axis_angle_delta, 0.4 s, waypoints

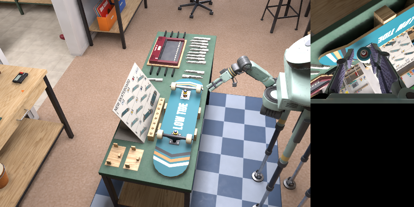R 575 -159 133, 71 24 -66, 18 85 50, 38. Base. Camera 537 1146 1346, 21 -66 -72, -97 -24 -7

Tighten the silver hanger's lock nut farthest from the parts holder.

position: 0.7 0.2 0.4; rotation: -0.73 0.03 0.68 24.3
